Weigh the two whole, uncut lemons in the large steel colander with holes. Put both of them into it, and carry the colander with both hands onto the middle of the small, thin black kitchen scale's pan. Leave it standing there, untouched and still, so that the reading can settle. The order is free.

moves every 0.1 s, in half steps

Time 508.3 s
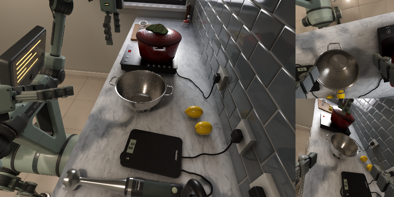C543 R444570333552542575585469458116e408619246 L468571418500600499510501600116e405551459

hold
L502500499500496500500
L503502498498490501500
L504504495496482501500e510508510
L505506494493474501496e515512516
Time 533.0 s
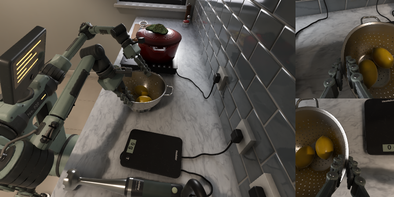C543 R486618372543590506463524410008e438588290 L505618425561570463470477407007e411600506

R500482497 L501482494
R501470494 L501466492
R501460492 L500456490
R502454486498504501500 L504450482502500499500
R503454478498508501500 L508450474502502499500
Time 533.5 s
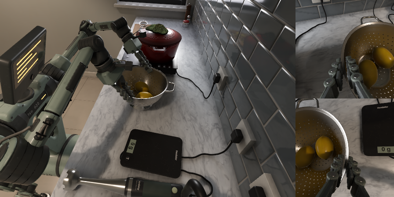C543 R486609370543590506462524411008e437585290 L507609422560571462469476408007e413595503

R503460468497510500500 L513458462502504496500
R504468459496512501500 L518466451502508496500
R505478451496516501500 L525476440500510497500
R504488444496518501500e474480477 L529486429500512497500e538466455
R505494441496518501500e465474471 L531490425500514497500e540466451
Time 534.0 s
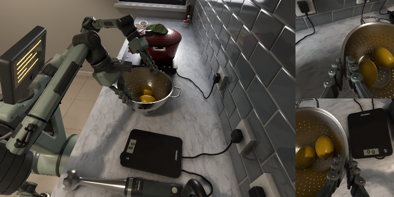C543 R488603357543590501452524415008e432582285 L513604407555570456460476412007e422588494

R503494439497520502500e472484474 L531490423503516498500
R503494439497520502500 L531492420503516498500
R505496438496520501500 L531494420500514497500
R506496439496520501500 L530494418500514497500
R506498439497520502500e476492478 L530494418502514496500
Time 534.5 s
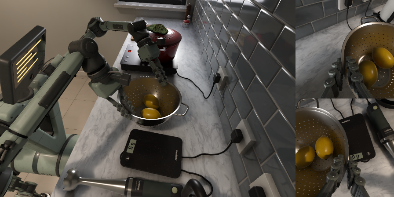C543 R489602342543590495441524423008e426582276 L522603388548571448448476418007e436583479

R507500437497520502500e468484479 L529496417502514496500
R507500437496520501500e474490482 L529496417500514497500
R508500438496520501500 L529498417500514497500
R509502440497520502500 L529500417500516497500
R507504441498518501500 L527500418500514497500
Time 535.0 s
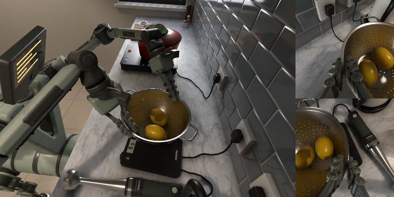C543 R491603323541590488428524434007e419582269 L531604363539571441435476428007e448584459

R508506445497518502500 L524504423499512496500
R507514454497514502500 L520512434501510494500
R507522464497512502500 L515518448500508497500
R503526475497510502500 L509522463500506497500
R502528483 L504524476
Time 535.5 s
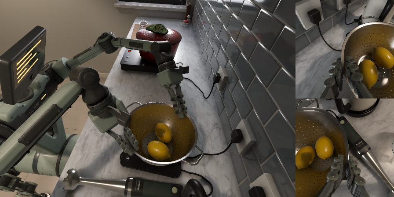C543 R493609313540590484423524441007e416586264 L536610349534570438428476434007e456589444

R501524492 L500520487
R500518497 L498514494
R500512500 L499508498
R501506502498502504532 L499502498500498497532
R501504502 L497500500
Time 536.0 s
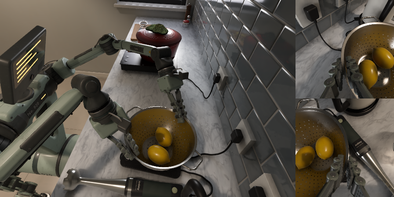C543 R493613312540590483423524441007e416588262 L536613348534570437428476435007e457591444

L497500500
R500506500498502504500
hold
hold
hold
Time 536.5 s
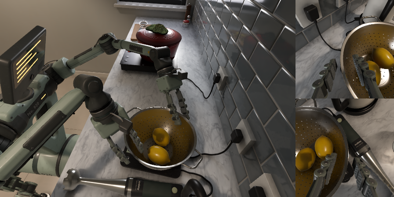C543 R493613312539590482422522442040e417588263 L536613348535570438428477434040e456590445

hold
hold
hold
hold
hold
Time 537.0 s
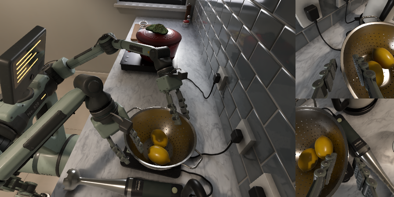C543 R493613312539590482422522442040e417588263 L536613348535570438428477434040e456590445

hold
hold
hold
hold
hold
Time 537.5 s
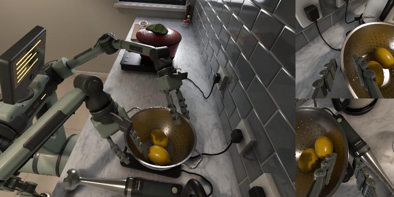C543 R493613312539590482422522442040e417588263 L536613348535570438428477434040e456590445

hold
R498490501 L498492501
R497480502 L498482504
R494468502 L496470508
R493458501 L494460512
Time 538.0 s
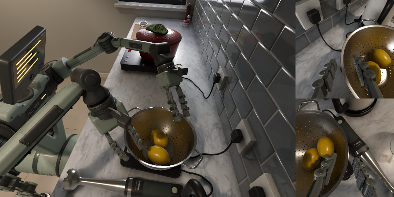C543 R492609312539590482422522442040e417586264 L536610349535570438428477434040e456589445

R492450493e490476510 L497452522e487478500
R491446485e478468507 L502450532
R491450466e469470499 L510452543
R492454451e468480492 L521456552
R494460434e462484487 L531462562
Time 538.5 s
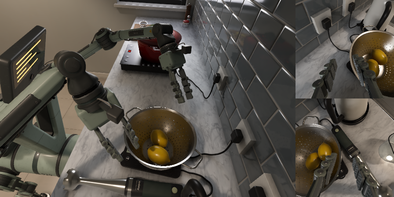C543 R490594304539591483422522442040e411579264 L538595361535570438428477434040e453585445

R494464424e464492483 L533466568
R494468427e474500482 L532470564
R497476437 L528476552
R497482454 L519484538
R498488471 L514488527
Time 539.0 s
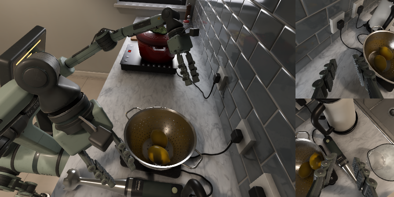C543 R488587287539591483422522442040e404579260 L545589376535570438428477434040e454585442

R500492487 L507494512
R501498494
hold
hold
hold
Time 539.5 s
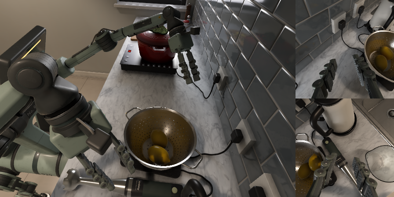C543 R488587286539590482422522442040e404579260 L546588376535570438428477434040e454585441

hold
hold
hold
hold
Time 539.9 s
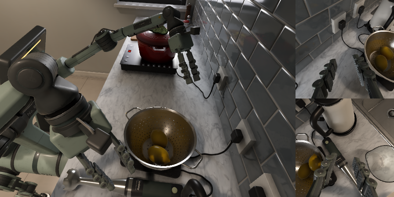C543 R488587286539590482422522442040e404579260 L546588376535570438428477434040e454585441

hold
hold
hold
hold
hold
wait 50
done
